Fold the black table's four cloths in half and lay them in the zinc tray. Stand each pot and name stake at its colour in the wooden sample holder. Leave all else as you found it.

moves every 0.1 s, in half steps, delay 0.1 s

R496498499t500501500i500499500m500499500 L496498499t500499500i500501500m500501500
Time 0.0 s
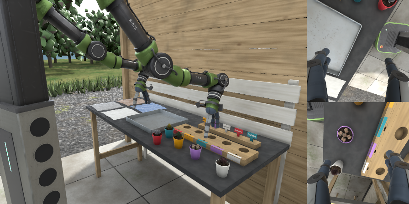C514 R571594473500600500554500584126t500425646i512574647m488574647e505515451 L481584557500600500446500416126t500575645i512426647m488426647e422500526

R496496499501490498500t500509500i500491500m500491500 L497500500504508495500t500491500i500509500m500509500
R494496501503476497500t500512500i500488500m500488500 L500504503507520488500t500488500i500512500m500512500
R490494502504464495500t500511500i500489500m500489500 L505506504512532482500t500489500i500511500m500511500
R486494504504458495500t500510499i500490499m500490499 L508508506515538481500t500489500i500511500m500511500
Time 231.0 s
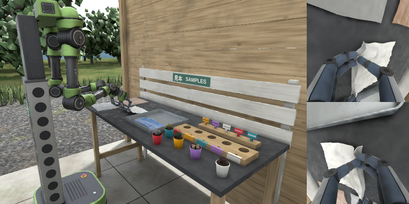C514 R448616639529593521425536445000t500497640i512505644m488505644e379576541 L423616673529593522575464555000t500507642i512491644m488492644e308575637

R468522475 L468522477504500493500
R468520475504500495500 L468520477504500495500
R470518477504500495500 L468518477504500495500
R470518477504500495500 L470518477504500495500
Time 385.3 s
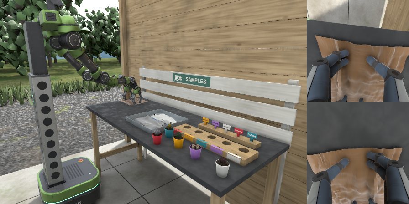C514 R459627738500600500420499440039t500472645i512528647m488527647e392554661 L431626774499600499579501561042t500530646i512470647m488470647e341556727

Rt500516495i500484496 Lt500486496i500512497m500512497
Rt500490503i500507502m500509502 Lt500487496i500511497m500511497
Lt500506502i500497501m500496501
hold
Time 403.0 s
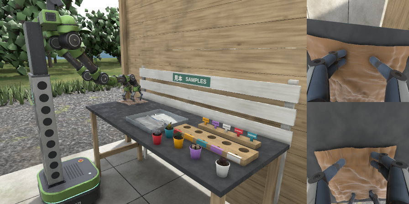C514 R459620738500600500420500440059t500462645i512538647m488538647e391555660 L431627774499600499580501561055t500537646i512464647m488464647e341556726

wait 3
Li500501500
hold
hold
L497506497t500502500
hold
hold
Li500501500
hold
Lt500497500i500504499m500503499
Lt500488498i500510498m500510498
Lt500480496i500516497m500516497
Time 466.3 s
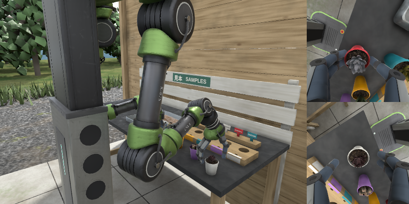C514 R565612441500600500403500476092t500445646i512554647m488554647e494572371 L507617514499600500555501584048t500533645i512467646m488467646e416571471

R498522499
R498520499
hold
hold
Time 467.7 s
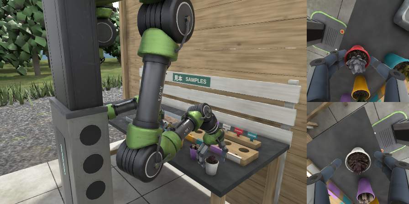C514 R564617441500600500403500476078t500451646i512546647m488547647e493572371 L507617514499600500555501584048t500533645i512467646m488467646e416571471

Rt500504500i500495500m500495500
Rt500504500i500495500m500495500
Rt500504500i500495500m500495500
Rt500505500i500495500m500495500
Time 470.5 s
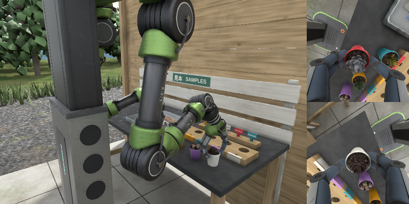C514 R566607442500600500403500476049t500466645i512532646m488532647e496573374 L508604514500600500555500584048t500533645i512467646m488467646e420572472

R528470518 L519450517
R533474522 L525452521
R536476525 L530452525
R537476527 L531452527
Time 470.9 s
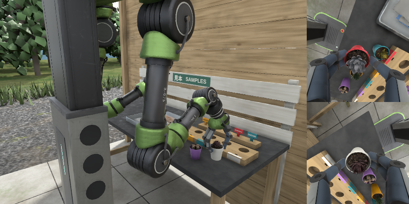C514 R570601445500600500403500476049t500466645i512532646m488532647e500574380 L511596517500600500555500584048t500533645i512467646m488467646e427574474

R539478528 L535456529
R539484528 L536462531
R541490529 L541474535
R543492529 L544484538
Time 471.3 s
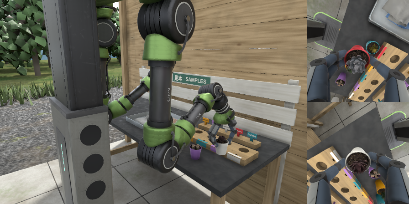C514 R577598450500600500403500476049t500466645i512532646m488532647e506576387 L517588522500600500555500584048t500533645i512467646m488467646e438576478

R543494529501500498500 L547494541
R545494530 L549496542
R544494532 L551496543
R544494532 L551496543
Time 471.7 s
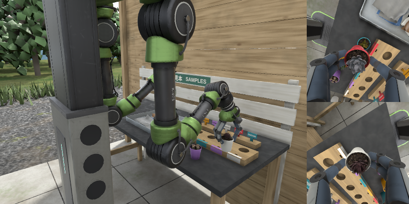C514 R585597455500600500403500476049t500466645i512532646m488532647e513576394 L525587529500600500555500584048t500533645i512467646m488467646e449576483

R542494531 L551496543
R542494531 L549496542
R542496531 L550498540
R543498529 L548502540
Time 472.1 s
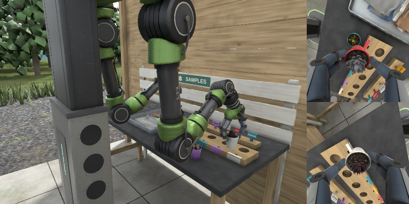C514 R593596461500600500403500476049t500466645i512532646m488532647e519575401 L534586536500600500555501584048t500533645i512467646m488467646e458575488

R543500529 L546510539
R541502529 L544516538
R541502529 L543520536
R539504528 L541522535
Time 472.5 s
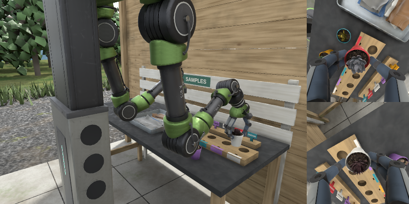C514 R600597466500600500403500476049t500466645i512532646m488532647e525574406 L542588543500600500555500584048t500533645i512467646m488467646e466573492

R540504526 L540522533
R538504526 L538522532
R534506524 L535526529
R532510524 L530532525
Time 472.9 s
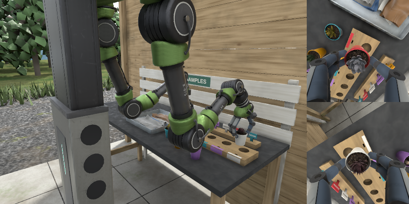C514 R607598471500600500403500476049t500466645i512532646m488532647e531572411 L549592549500600500555501584048t500533645i512467646m488467646e471571496

R529516520 L525536521
R526520517 L521536518
R522522516 L518536515
R517522512 L515536511
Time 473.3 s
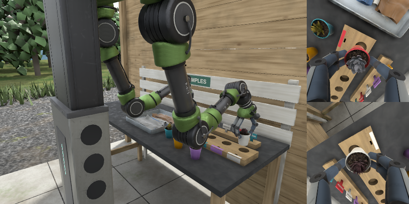C514 R613600475500600500403500476049t500466645i512532646m488532647e535570414 L554598553500600500555500584048t500533645i512467646m488467646e474570498

R510524508 L508534507
R504524501 L503532503
R500518500 L500522500
hold
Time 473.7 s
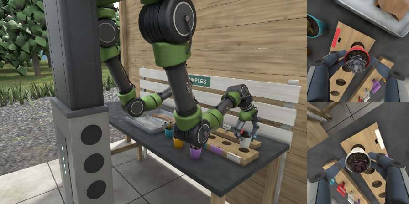C514 R615605477500600500403500476049t500466645i512532646m488532647e536570415 L557604555500600500555500584048t500533645i512467646m488467646e474570498

hold
hold
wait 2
L494498498
hold
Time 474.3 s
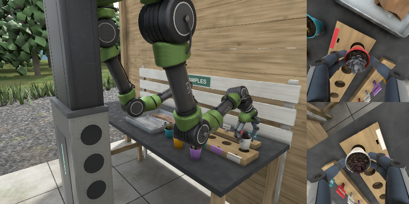C514 R615606477500600500403500476049t500466645i512532646m488532647e536570415 L557606555500600500555500584048t500533645i512467646m488467646e474570498

L494496498
hold
L497498497
hold
hold
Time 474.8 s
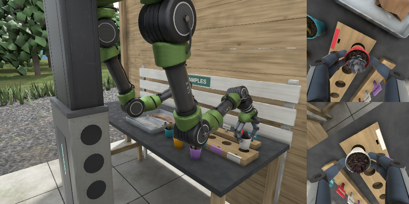C514 R615606477500600500403500476049t500466645i512532646m488532647e536570415 L556606555500600500555500584048t500533645i512467646m488467646e474570498

hold
R498500499 L500500500
R499504497 L500506500
R499508497 L502510501
R497512497 L500512500
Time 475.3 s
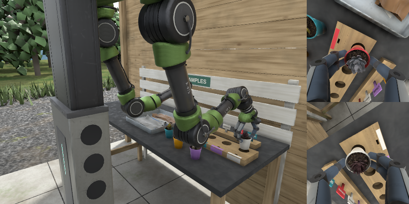C514 R615607477500600500403500476049t500466645i512532646m488532647e536570415 L556607555500600500555500584048t500533645i512467646m488467646e474570498

R496512499 L500512500
R496510499 L500510500
R498510499 L498510499
R498510499 L498510499
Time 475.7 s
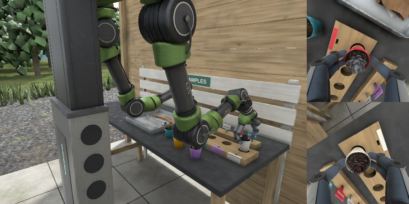C514 R615609476500600500403500476049t500466645i512532646m488532647e535570415 L557609555500600500555500584048t500533645i512467646m488467646e474570498

R499510497 L498510499
R499508497 L498510499
R499510497 L498510499
R498510499 L499510497
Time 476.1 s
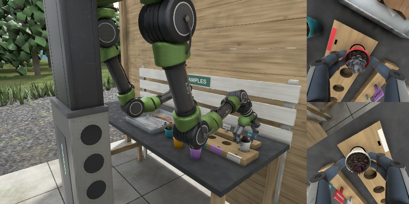C514 R615611476500600500403500476049t500466645i512532646m488532647e535570414 L557611555500600500555500584048t500533645i512467646m488467646e473570498

R498510499 L499508497
R498508499 L499508497
R498508499 L498510499
R498510499 L498510499
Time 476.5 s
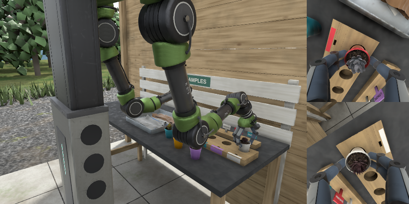C514 R615613476500600500403500476049t500466645i512532646m488532647e535571414 L557613555500600500555500584048t500533645i512467646m488467646e473570497

R498510499 L498510499
R498510499 L498508499
R498510499 L498508499
R499510497 L498510499
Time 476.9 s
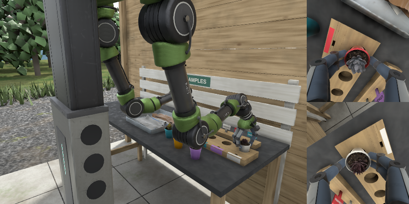C514 R615615477500600500403500476049t500466645i512532646m488532647e534571414 L557615555500600500555500584048t500533645i512467646m488467646e473570497

R499512497 L498512499
R498496499 L498498499
hold
hold
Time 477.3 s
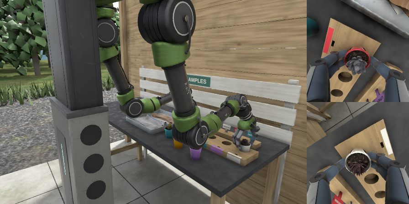C514 R615615476500600500403500476049t500466645i512531646m488532646e534571414 L557615555500600500555500584048t500532645i512468646m488468646e473570497

hold
hold
hold
Rt500503500i500497500m500497499 Lt500497500i500503500m500503500
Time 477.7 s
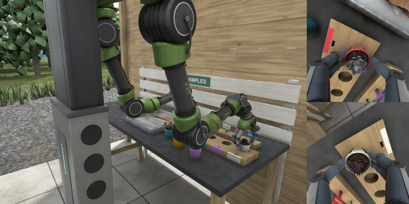C514 R615615477500600500403500476049t500466645i512531646m488532646e534571414 L556615555500600500555500584048t500532645i512467646m488467646e473571497

Rt500500501i500499500m500499500 Lt500501500i500501500m500501500
Rt500499500i500501500m500502500 Lt500501500i500499500m500498500
Rt500498500i500503500m500503500 Lt500503500i500497500m500497500
R498498499t500497499i500505500m500504500 Lt500503500i500496500m500496500
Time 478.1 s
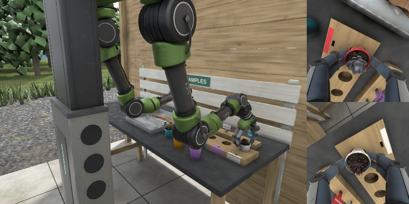C514 R615615477500600500403500476051t500464645i512532646m488533647e534571414 L557615555500600500555500584050t500534645i512467646m488466646e473570497

Rt500492500i500509500m500509500 Lt500508500i500492500m500492500
Rt500484500i500517500m500516500 Lt500516500i500484500m500485500
Ri500516500m500515500 Lt500516500i500485500m500485500
Ri500511500 Lt500511500
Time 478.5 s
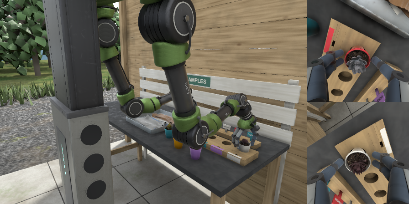C514 R615615477500600500403500476075t500453645i512544647m488545647e534571414 L557615555500600500555500584073t500546645i512455647m488455647e473570497

hold
Rm500502500
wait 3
R498484499 L498486499
R498468499 L498476499
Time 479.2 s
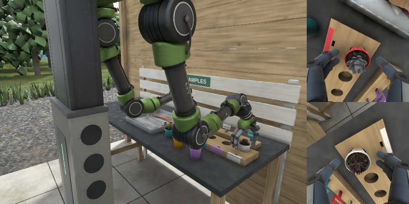C514 R615615477500600500403500476087t500447645i512552647m488552647e534571414 L557615555500600500555500584087t500553645i512448647m488448647e473570497

R498452499 L498464499
R497444497497500501500 L498460499
R495438496 L499456497
R491436497 L497452497
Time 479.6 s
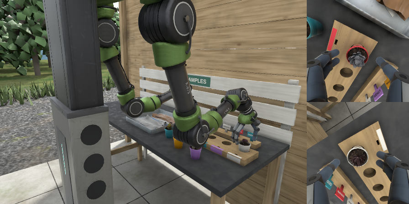C514 R615607477500600500403500476087t500447645i512552647m488552647e535570415 L557609555500600500555500584087t500553645i512448647m488448647e473570498

R478440497500496500500 L495450496
R465446497500494500500 L493448496
R449454495500490500500 L486450491
R436462495500488500500 L479452487
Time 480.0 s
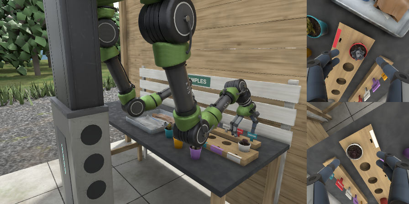C514 R611597476500600500403500474087t500447645i512552647m488552647e535570415 L556601555500600500555500584087t500553645i512448647m488448647e474570498

R425476496500486500500 L471458480
R421486496500486500500 L464462475
R417496495499486502500 L457474472
R417498495499488502500 L453484469
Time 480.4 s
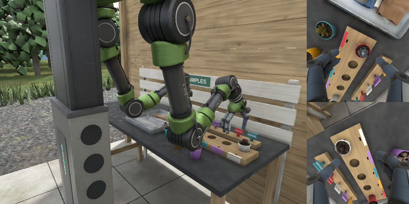C514 R599593476501600500406501466087t500447645i512552647m488552647e529572412 L551594552500600500555500584087t500553645i512448647m488448647e473571497

R417500495499488502500 L450494466
R417500497500488500500 L448496465
R415500496500488500500 L448498465
R417500495500488500500 L450498466
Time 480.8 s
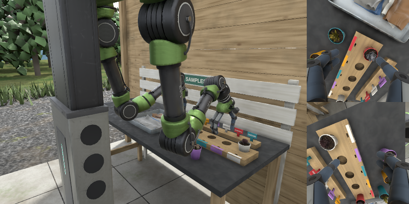C514 R585593475500600499409500460087t500447645i512552647m488552647e522574407 L543593546500600500555500584087t500553645i512448647m488448647e466573493

R419500496500488500500 L450500466
R422500494499488502500 L452500467
R422506492499490502500 L453506469
R425510489501492503500 L457510471
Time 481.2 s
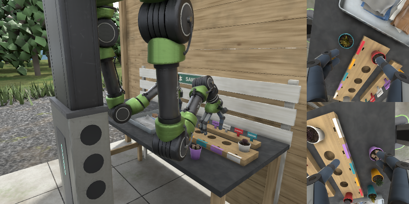C514 R571594474501600499412500453087t500447645i512552647m488552647e516576401 L535593541500600500555500584087t500553645i512448647m488448647e458575488

R430514489502494501500 L458516473
R434516488500494500500 L462518474
R442520491500494500500 L469522479
R449522493 L476526483
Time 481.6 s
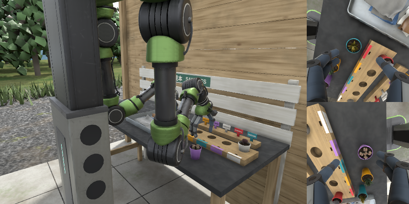C514 R560596473500600500414500450087t500447645i512552647m488552647e512576394 L528596536500600500554500584087t500553645i512448647m488448647e451576484

R463530496 L487530489
R476534496 L492532493
R486528497 L497522497
hold
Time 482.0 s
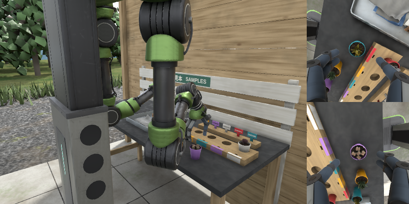C514 R554601472500600500414500449087t500447645i512552647m488552647e510576388 L526601535500600500555500584087t500553645i512448647m488448647e446576482

hold
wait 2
R501506498500498500500 L498506499
R500514500 L496514499
R500524500 L496524499
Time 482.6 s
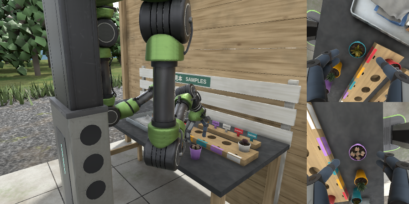C514 R553603472500600500414500448087t500447645i512552647m488552647e509576387 L526602535500600500555500584087t500553645i512448647m488448647e445576481

R500528500 L497528497
R500530500 L499532497
R500530500 L499532497
R498532499 L498534499
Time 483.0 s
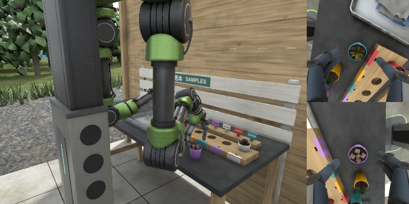C514 R554607472500600500415500448087t500447645i512552647m488552647e509576386 L525606535500600500555500584087t500553645i512448647m488448647e444576480

R499532497 L498534499
R499532497 L498534499
R499530497 L498532499
R498528499 L498528499
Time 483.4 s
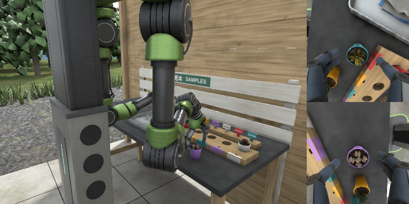C514 R554613472500600500415500448087t500447645i512552647m488552647e508576385 L525612535500600500555500584087t500553645i512448647m488448647e442576479

R498524499 L498524499
L499516497
hold
hold
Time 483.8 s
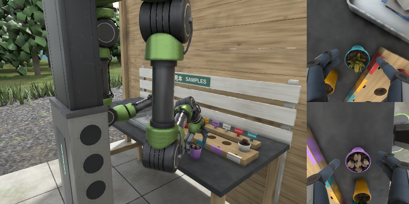C514 R553617472500600499415500448087t500447645i512552647m488552647e508576384 L525617535500600500555500584087t500553645i512448647m488448647e441576479

hold
Rt500505500i500496500m500496500 Lt500496500i500504500m500504500
Rt500506500i500495500m500495500 Lt500495500i500505500m500505500
Rt500506500i500495500 Lt500495500i500505500m500505500
Rt500506500i500495500m500495500 Lt500495500i500505500m500505500
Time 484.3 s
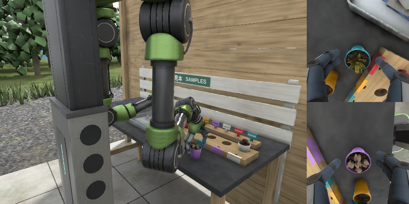C514 R553617472500600500415500448081t500451645i512549646m488549647e508576384 L525617535500600500555500584082t500550645i512451646m488451646e441576479

Rt500506500i500495500m500495500 Lt500495500i500505500m500505500
Rt500506500i500495500m500495500 Lt500495500i500505500m500505500
Rt500505500i500495500m500495500 Lt500495500i500505500m500505500
Rt500505500i500495500m500495500 Lt500495500i500505500m500505500
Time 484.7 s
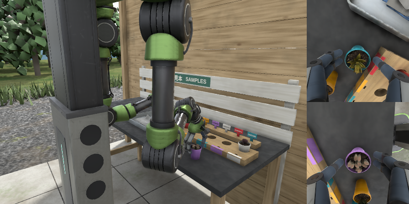C514 R553617472500600500415500448069t500458645i512544646m488544647e508576384 L525617535500600500555500584071t500544645i512457646m488456646e441576479

Rt500505500i500495500m500495500 Lt500495500i500505500m500505500
Rt500505500i500495500m500495500 Lt500495500i500505500m500505500
Rt500505500i500495500m500495500 Lt500495500i500505500m500505500
Rt500505500i500495500m500495500 Lt500495500i500505500m500505500
